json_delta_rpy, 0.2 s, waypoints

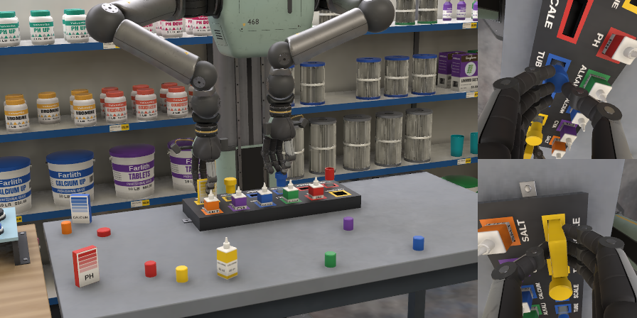R 345 -284 76, -5 -1 -100, -100 1 5, 11, tips 0 -15 143, 23 14 146, 0 14 146, -23 14 146. L 349 -72 107, 0 -1 -100, 97 24 0, 8, tips 0 15 145, 23 -12 146, 0 -11 144, -23 -12 147. Base. Camera 2028 -773 608, -91 32 -25, 33 94 -3

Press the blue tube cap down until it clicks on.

{"right": {"position": {"x": 0.5, "y": 0.2, "z": -13.7}, "rotation": {"roll": 0.2, "pitch": 0.1, "yaw": 0.1}, "grip": 0.00, "thumb": {"thumb_x": 0.0, "thumb_y": 37.5, "thumb_z": -25.5}, "index": {"index_x": 0.0, "index_y": -23.9, "index_z": -11.9}, "middle": {"middle_x": 0.0, "middle_y": -22.6, "middle_z": -10.8}, "ring": {"ring_x": 0.0, "ring_y": -22.0, "ring_z": -10.7}}, "left": {"position": {"x": 0.8, "y": 1.5, "z": -19.6}, "rotation": {"roll": 0.3, "pitch": -0.3, "yaw": -0.4}, "grip": 0.00, "thumb": {"thumb_x": 0.0, "thumb_y": -13.4, "thumb_z": -5.4}, "index": {"index_x": 0.0, "index_y": 6.6, "index_z": -2.6}, "middle": {"middle_x": 0.0, "middle_y": 2.9, "middle_z": 0.0}, "ring": {"ring_x": 0.0, "ring_y": 7.6, "ring_z": -2.5}}, "base": {"forward": 0.1, "left": -0.5, "turn_left": 0.0}}
